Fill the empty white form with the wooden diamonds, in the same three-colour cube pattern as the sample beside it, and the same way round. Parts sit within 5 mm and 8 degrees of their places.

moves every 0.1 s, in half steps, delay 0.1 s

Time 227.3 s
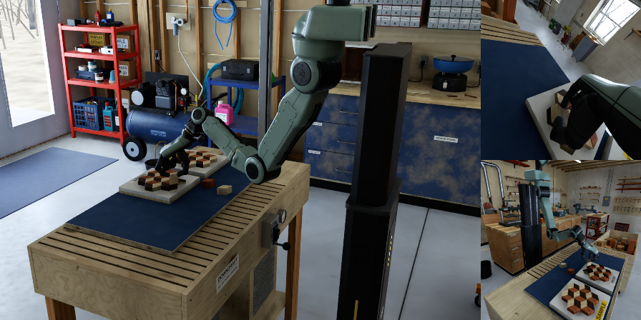C521 R435688689501600499400501491013t523533629i523577631m508554576r486552567e519657637

R497516499504498500500
R494518499
R494516499
R496512500
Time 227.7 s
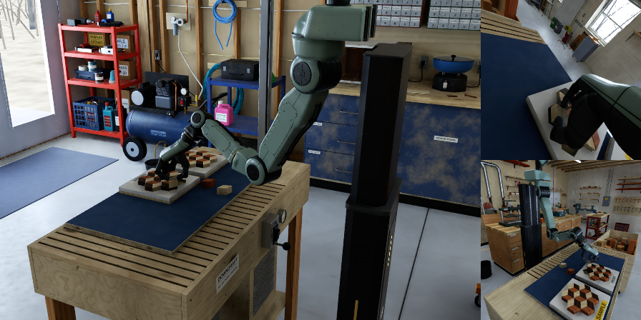C521 R435691688501600500401502490013t523533629i523577631m508554576r486552567e519658636

R498510501
R500510500
R500510500t499507497
R500510500
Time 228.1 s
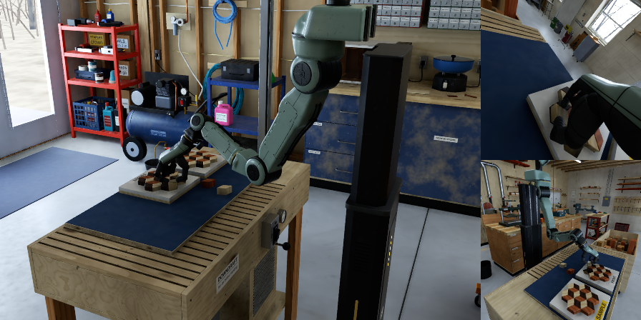C521 R434694689501600501401501490013t522533629i523577631m508554576r486552567e520658635

R499508498
hold
hold
hold
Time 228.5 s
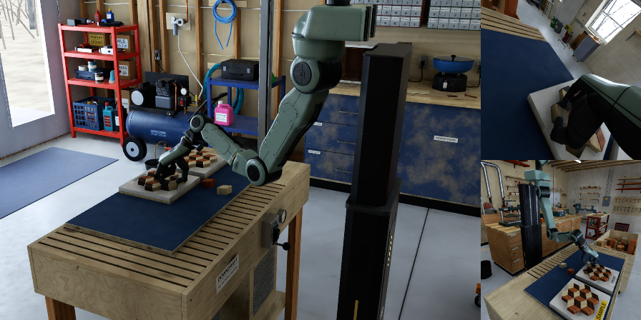C521 R434695688502600501401502490013t522533629i523577631m508554576r486552567e520658635

hold
R498504501t500503498i501496498
Rt499500500i500499500
Rt500499500i500501500
R500498500
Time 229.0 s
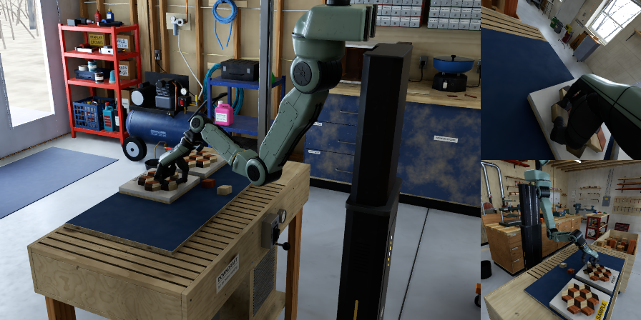C521 R434696688501600501401502490014t522533629i523577631m508554576r486552567e520658635

R500486500t500498500i500502500
R508472505500506500500t500497500i499504500m500499504r500498504
R532472517500520500500t500495500i499506500m500499507r500498506
R560480531500538500500t500497499m500500507r500499506
